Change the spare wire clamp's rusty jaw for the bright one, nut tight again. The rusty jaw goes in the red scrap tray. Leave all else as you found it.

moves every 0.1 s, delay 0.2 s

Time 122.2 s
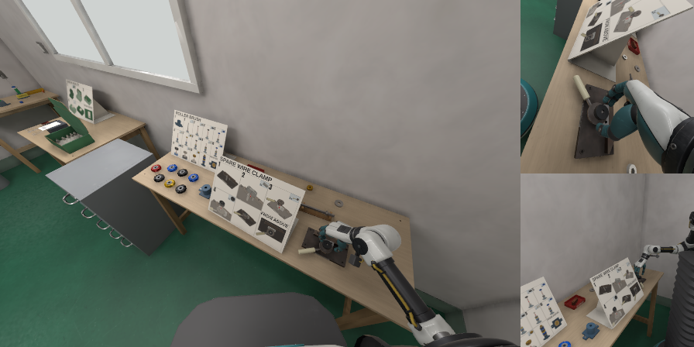C545 R562672323501600500434501575044t515517624i524576625m506576625r490540566l478539559e587619227

R499509501t501512499i499494500m500494499r500500499
R499506501t502523494i499488498m500488497r500500497l500500498
Rt500497501i500501501m500501501r500500501l500500501
Rr500500501
Rt499490502i500504501m500504502r500500502
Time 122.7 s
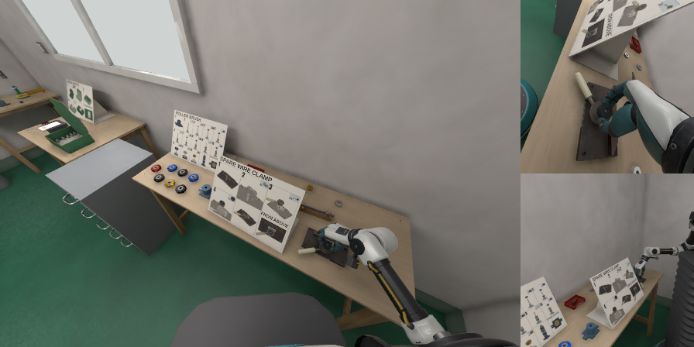C545 R562676323501600500434501575027t516528623i523571625m507570624r490540564l479539558e585621227

Rt499495501m500502500
Rt500506500i500494500m500494500
hold
Ri500493500
Rt500505500i500499499m500500499
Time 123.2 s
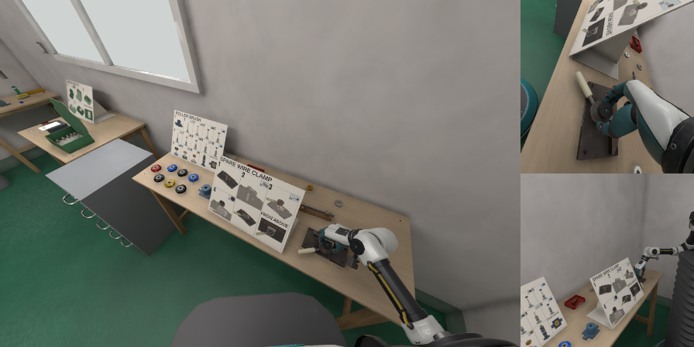C545 R562676323501600500434501575035t515522625i524573626m506572626r490540566l479539560e584621227

Rt500504500m500501499
Rt500506498i499493498m500494498
Rt502519494i498484497m499486496r500500498l500500498
Rt503531487i497477494m499479492r500500497
Rt504535484i497476492m499478491l501500497
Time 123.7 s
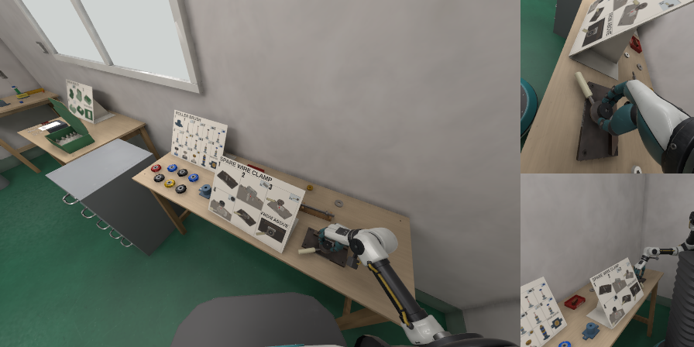C545 R562676323501600500434501575028t515528624i524571626m506571626r490540566l479539560e584621227

Rt504536484r500500497
Rr500500497l501501497
Rt505535484
Rm500481492r500500497l500500498
Ri497477492l500500498
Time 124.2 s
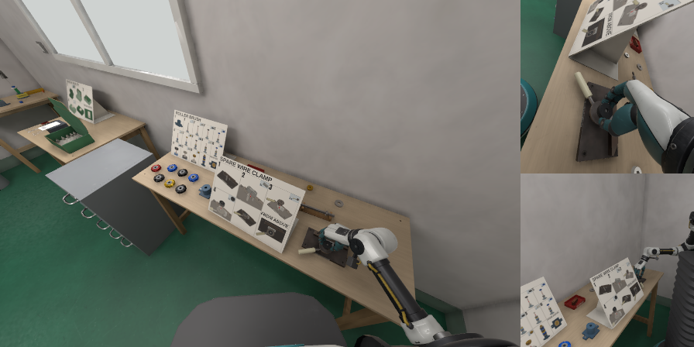C545 R562677323501600500434501575025t514529624i524569626m505568625r490540561l479540556e584621227

R499498499500503500500r500501497l500500498
R499498499500506500500
R499498499500508500500t506535484r500501498l500501498
R500498499500509500500
R500498499500510500500
R500498499500509499500r499501499l500501499
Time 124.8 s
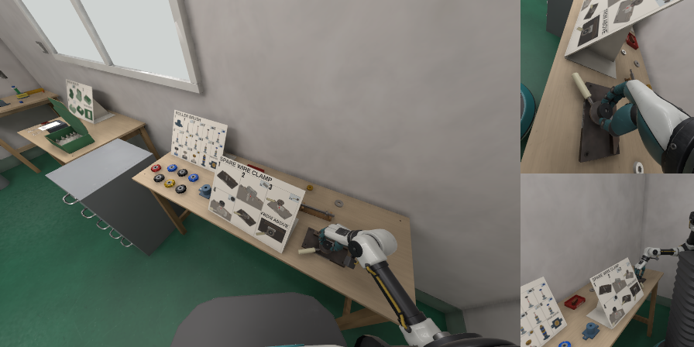C545 R562677323501600500440500580025t513529624i525569626m506568625r491541557l479541552e583622226

R500498499500509499500
R500498500500509499500
R500498500500509500500
R500498500500509500500t510535484m499479491r500501499
R501498500500510499500
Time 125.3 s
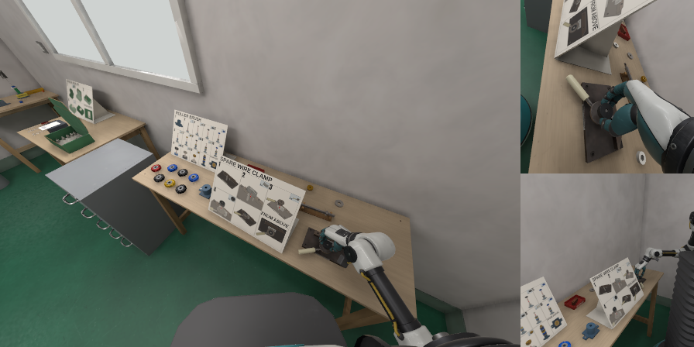C545 R562677323501600500453500588024t512529624i525568625m506569625r490542556l478542551e580623223

R501498500500510499500
R501498500500507499500
R501498501500505499500t513535484i495478492
R501498501500504499500
R501498500500504499500
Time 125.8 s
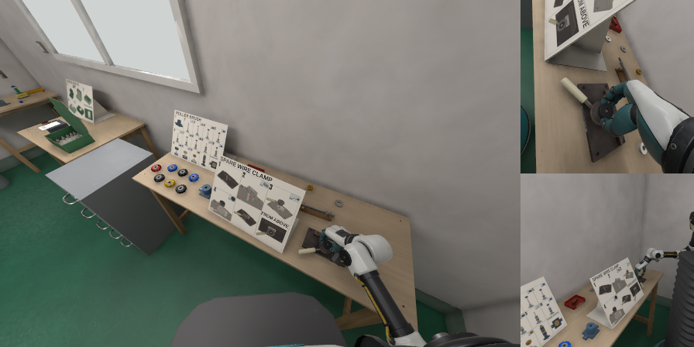C545 R562677323500600500464500593023t510530623i526568625m506569625r490543556l478542551e576625221

R502498500500504499500t515535483
R502498501500505499500
R502498501500505500500
R499499500500499500500
Rt516535483i494477492
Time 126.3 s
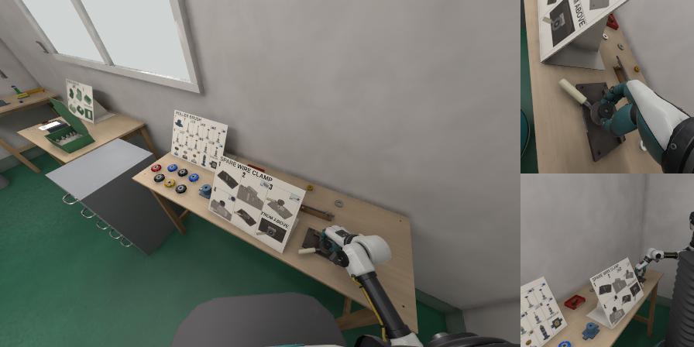C545 R562677323500600500469500595023t511530623i526567625m506569625r490543556l478542551e574626221

hold
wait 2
Rt512528489i496483494m500484494
Rt504510498i499494499m500494499
Rt500499500i500501500m500501500
Rt500497500i500503500m500503500
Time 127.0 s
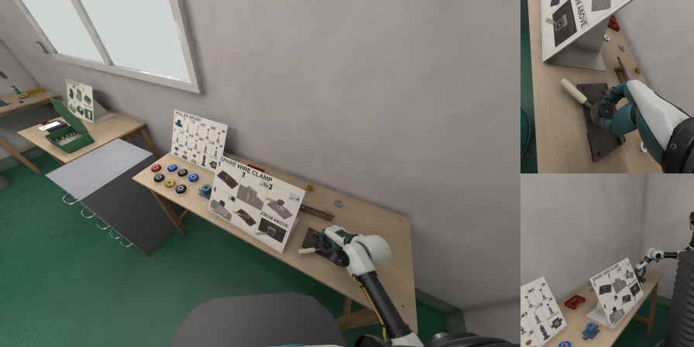C545 R562677323500600500466500594024t513529624i525567626m506569626r490543556l478542551e574626221

Rt500495500i500505500m500505500
R500497500t502482500i500516499m500516499r500500503l500498504
R499488500t502477500i498525498m500521499r500499503l500499503
R499476502t502482500i498517499m501513499r500498507l501498506
R501462506i498506500r500499503l500500503
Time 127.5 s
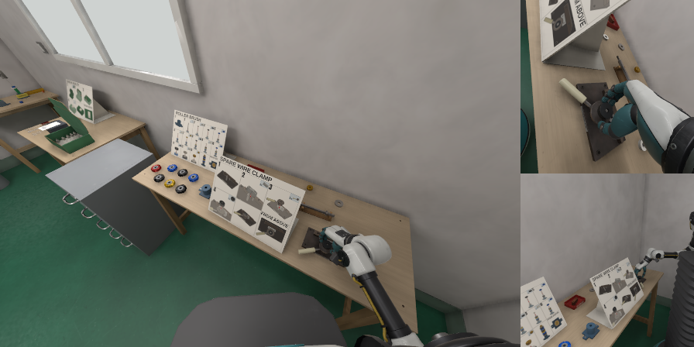C545 R562676323500600500468500595047t513517624i526579626m506581626r490542557l478541553e574626221

R505451512i499498501l500500503
R508447517r500500502l500500502
R509450520
R508460518i500499500
R505472513r500500502l501500501
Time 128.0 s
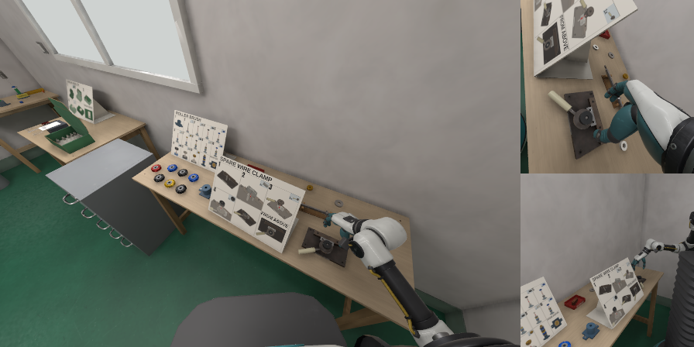C545 R564656327501600500468500595071t515504624i524590626m507590625r490541562l478540558e587619226

R502485506r500500502
Rr500500502
Rl500499501
hold
hold
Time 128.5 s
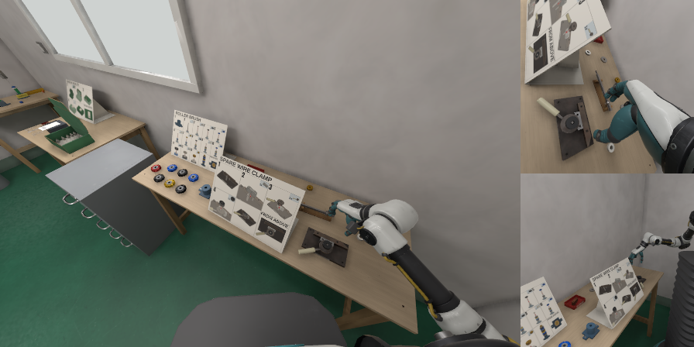C545 R567646331500600500468500595071t515504624i524589625m507590625r490541565l479540559e598610233

hold
hold
hold
hold
hold
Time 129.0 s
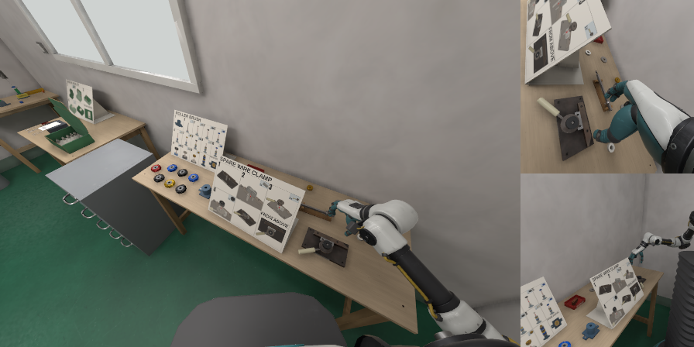C545 R567647331500600500468500595071t515504624i524589625m507590625r490541566l478539560e598610233

hold
hold
hold
hold
hold
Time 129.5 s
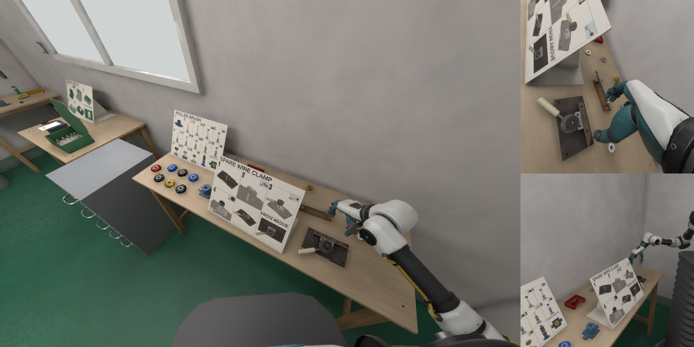C545 R567647331500600500468500595071t515504624i524589625m507590625r490541566l478539560e598610233

done
